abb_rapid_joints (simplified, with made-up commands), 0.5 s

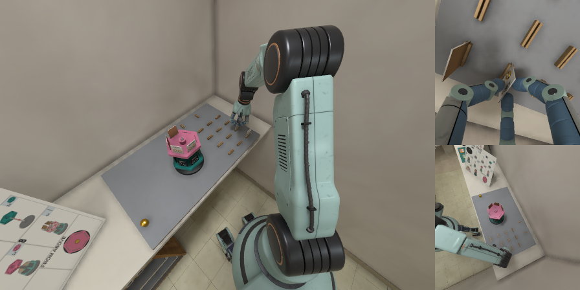R joints 22 30 93 9 45 -49, 496 -194 920, 8 3 -100, 93 35 8, 13, tips 0 -13 147, 14 8 147, -13 7 147. Torso joints 259. Base. Camera 38 176 1498, 52 -27 -81, -46 -89 0
MoveAbsJ [22.4,30.3,93.4,9.2,45.3,-48.9], v10, fine, tool0;
g_MoveTo 13.4;
Set_thumb [0.0,-13.3,146.5];
Set_index [13.7,7.9,146.7];
Set_middle [-13.1,7.2,146.8];
Set_torso [258.9];
Set_base [0.0,0.0,0.0];

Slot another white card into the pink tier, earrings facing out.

g_MoveTo 0.0;
Set_thumb [0.0,-9.6,146.4];
Set_index [8.0,4.6,146.5];
Set_middle [-4.3,2.5,146.7];
